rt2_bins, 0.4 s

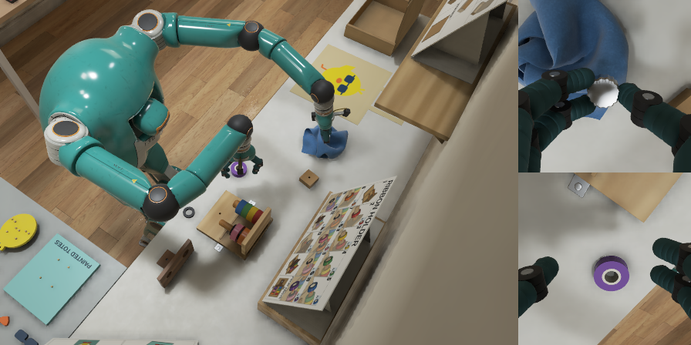R 461 -26 141, 0 0 -100, -91 -41 0, 71, tips 0 -44 145, 12 44 147, -12 44 146. L 679 233 112, 19 8 -98, 34 -94 -1, 15, tips 0 18 145, 12 -15 145, -12 -14 145. Base. Camera 734 -662 1298, -16 48 -86, 94 35 2

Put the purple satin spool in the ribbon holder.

0 128 128 128 128 128 128 110 128 128 128 128 128 128 128 128 128 128 128 128 128 128 128 254 128 128 128 128 128 128 128 128 128 104 171 89
